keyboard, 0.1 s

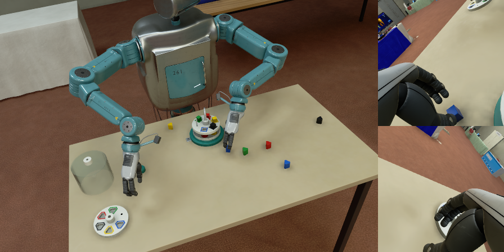R -281 863 724, 0 100 1, -28 1 -96, 42, tips 15 18 124, 24 76 125, 7 75 126. L 71 887 945, -14 99 3, 20 0 98, 29, tips 15 -25 124, 24 -69 125, 6 -69 125. Base. Camera 941, -7 64 77, 99 10 0

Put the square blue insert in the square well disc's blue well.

R> a16 f3 s16 q1 L> x1
